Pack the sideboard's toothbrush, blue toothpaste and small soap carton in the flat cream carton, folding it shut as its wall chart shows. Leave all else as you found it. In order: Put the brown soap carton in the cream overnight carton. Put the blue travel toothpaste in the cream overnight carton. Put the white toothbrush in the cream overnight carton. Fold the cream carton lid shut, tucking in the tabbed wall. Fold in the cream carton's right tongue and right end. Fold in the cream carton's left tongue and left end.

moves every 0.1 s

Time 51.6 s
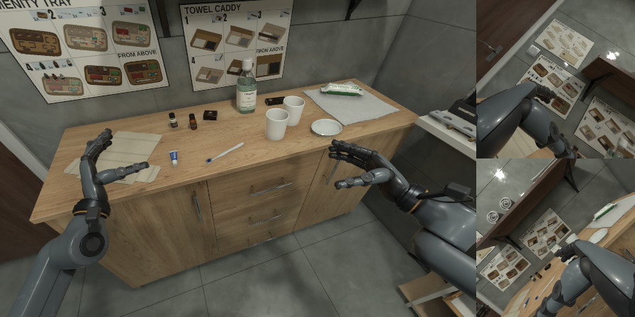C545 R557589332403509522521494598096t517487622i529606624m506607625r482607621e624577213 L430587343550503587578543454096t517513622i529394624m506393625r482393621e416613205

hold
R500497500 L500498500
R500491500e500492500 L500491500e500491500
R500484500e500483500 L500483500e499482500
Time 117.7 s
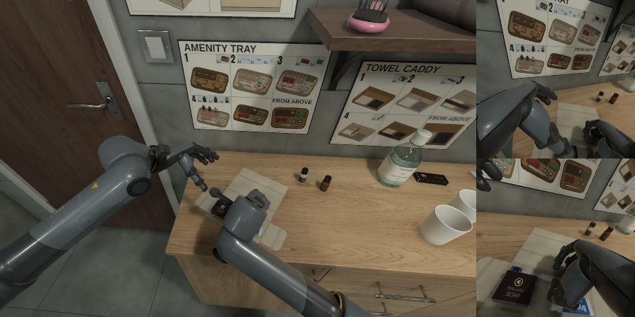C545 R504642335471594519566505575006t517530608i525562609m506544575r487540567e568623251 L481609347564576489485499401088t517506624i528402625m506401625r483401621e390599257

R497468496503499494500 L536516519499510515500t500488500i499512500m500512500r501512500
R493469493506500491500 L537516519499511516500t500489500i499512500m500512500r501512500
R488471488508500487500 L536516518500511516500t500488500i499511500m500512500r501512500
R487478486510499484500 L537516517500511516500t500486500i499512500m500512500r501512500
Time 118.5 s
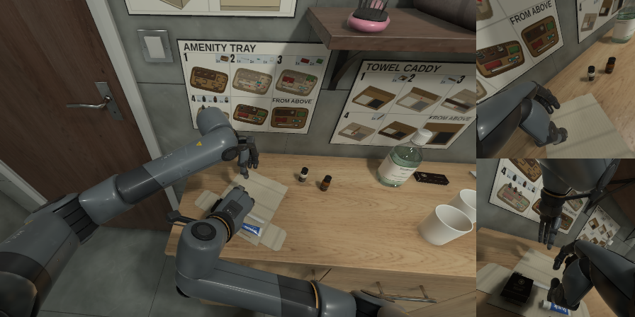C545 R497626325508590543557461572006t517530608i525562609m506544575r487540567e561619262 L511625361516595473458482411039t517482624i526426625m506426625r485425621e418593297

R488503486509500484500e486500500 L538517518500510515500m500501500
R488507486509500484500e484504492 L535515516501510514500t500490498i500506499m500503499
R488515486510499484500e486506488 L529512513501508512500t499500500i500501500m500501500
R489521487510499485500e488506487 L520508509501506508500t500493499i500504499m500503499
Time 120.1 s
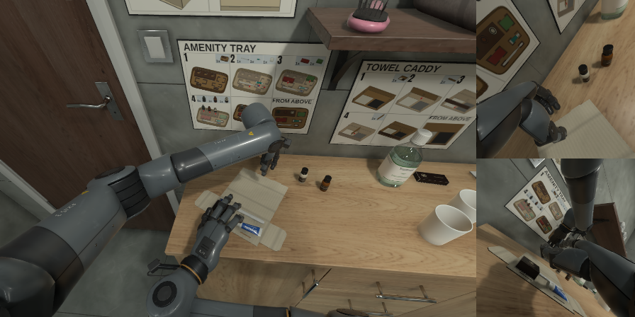C545 R490636317537571560537429561035t571582589i532635604m506632618r482606620e551622256 L526631368492596473450473418035t517479624i526428624m506427624r485427621e443585308

Rt488529480i501511490m500538477
Ri500499501m500504496r499512492 L500500500
Rt497496503i497479518m500480514r501494505
Rt497481511i494448529m500434520r504460518
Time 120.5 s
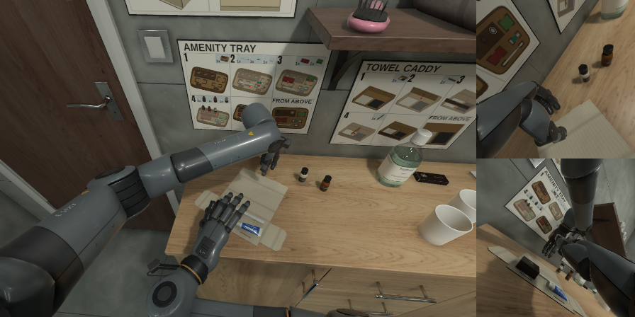C545 R490636317537571560537429561017t558599578i532628610m506637615r479633608e551622256 L526631368492596473450473418035t517479624i526428624m506427624r485427621e443585309

Rt489467512i492422522m500405488r507418500
Rt475458506i493431508m500421460r507415465
Rt471460499i496460498m500461458r504446451
Rt479475495
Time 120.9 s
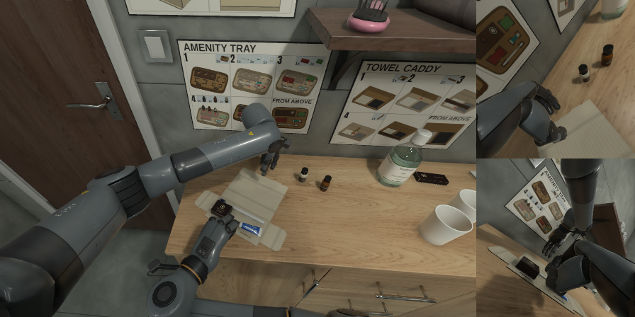C545 R490636317537571560537429561000t535553588i524549624m506545583r487541577e551622256 L526631368492596473450473418035t517479624i526428624m506427624r485427621e443585309

Rt489488496m500497493
Rt490494496i500502500m500499494r500499494
R501503502t490496494i500504501m500500495 L500504500498500501500
R504510506t490496496i500505502r500500497e500503491 L501513501496500503500
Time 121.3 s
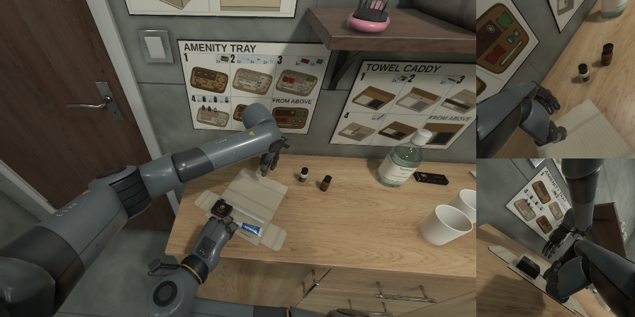C545 R490637318537571561536429560000t535547587i523536618m506544576r487540568e551622256 L526633369491595471450471418035t517479624i526428624m506427624r485427621e444585309

R506514508t491497494i501509504e500504486 L502518501495500503500
R505513507t491496496i501509504e499504489 L502516501497500502500
R503511504t491496494e499503492 L501512500499500501500
R501510502t491495496e498503492 L500511500
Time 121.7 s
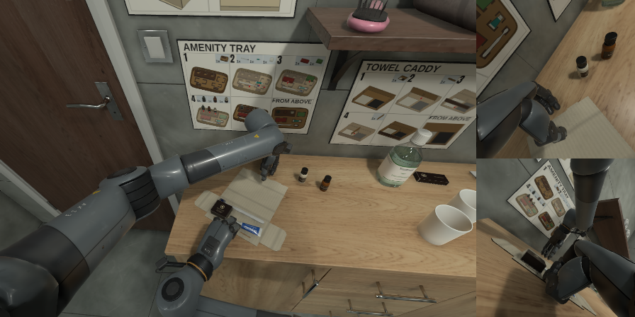C545 R492643320537571560537429560000t534545586i523535618m506544575r487540567e551624251 L526639369488594467451466420035t517479624i526428624m506427624r485427621e448585308

R500509501t491496494e497502493 L499509500
R501509500i501507503
R501508500t498500498i500505502
hold
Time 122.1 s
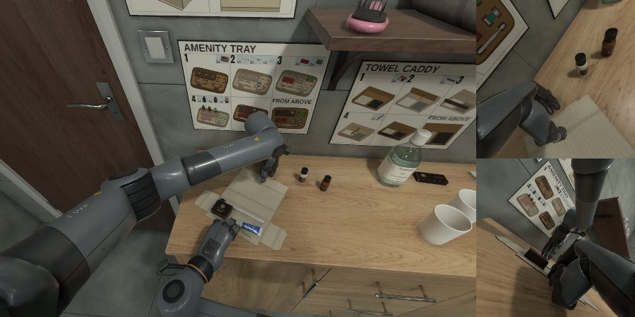C545 R492645321536570561537429560000t525542581i524548623m506544575r487540567e550625249 L526641369488594468451466420035t517479624i526428624m506427624r485427621e449586309

Rt499501499i500501501
Ri500501501
Rt499501499i500499500
hold
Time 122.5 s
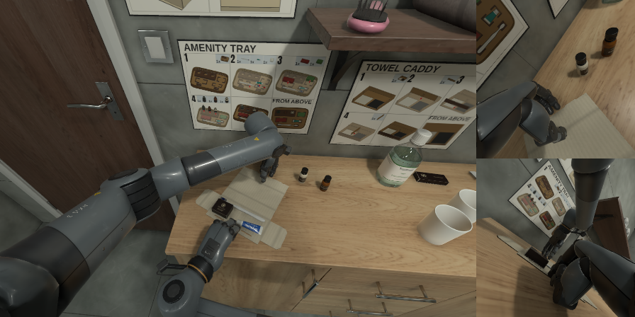C545 R492645321536570561537429560000t524543581i524550625m506544575r487540567e550625249 L526641369488594468451466420035t517479624i526428624m506427624r485427621e448586308

R502505502i500497499
Rt499501500i500495498 L501501501
hold
hold
Ri500497499
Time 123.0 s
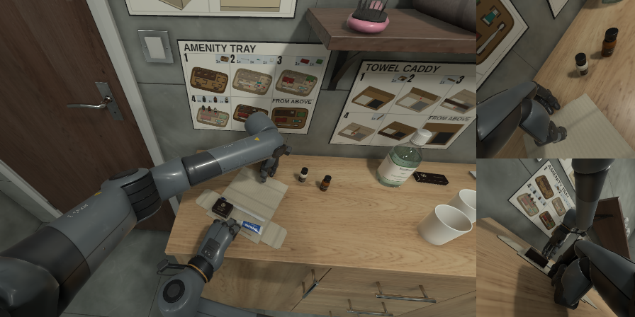C545 R492645321536570561537429560000t523544581i524550625m506544575r487540567e550625249 L526641369488594468451466420035t517479624i526428624m506427624r485427621e449586308

Ri500496499
hold
Ri499494498 L500503501
Ri499492497 L500505501
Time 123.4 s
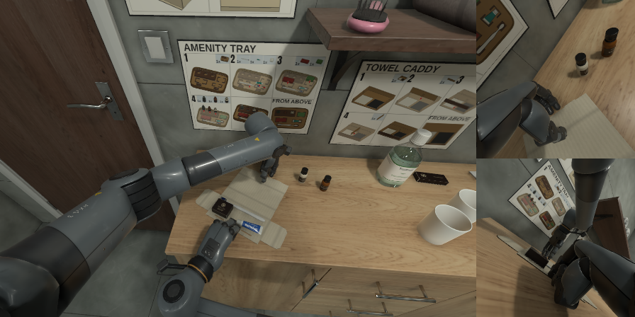C545 R492645321536570561537429560000t523544581i524550625m506544575r487540567e550625249 L526641369488594468451466420034t517479624i526429624m506428624r485427621e449586308

Ri499491496 L500505501
Li500498501m500499501
Ri499491496
Ri499489495 Li500497501
R501504501i499489496 Li500496501m500497501
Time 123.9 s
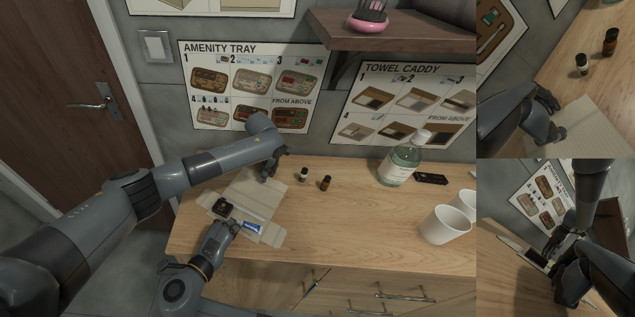C545 R492645321536570561537429560000t523544581i524549624m506544575r487540567e550625249 L527641369488594468451467420033t517479624i526430624m506429624r485427621e449586309

R501499501e498501495
R501494501i499489495e497502491 Li500495501
R502494504i499492496e499501494
R504497508 Li501494501m500496502
